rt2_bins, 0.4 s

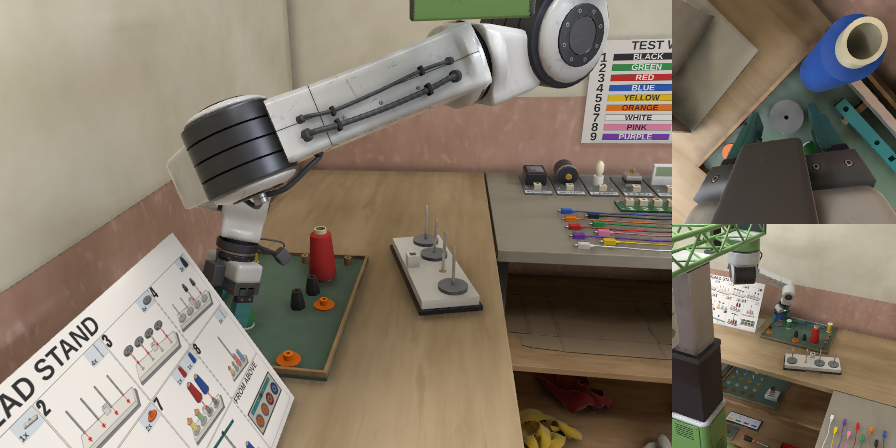R 792 -19 49, 20 30 -93, 82 -57 0, 66. Base. Camera 426 712 548, 20 -90 -38, -98 -20 -4

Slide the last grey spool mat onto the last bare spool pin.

0 128 128 111 128 128 128 76 128 128 128
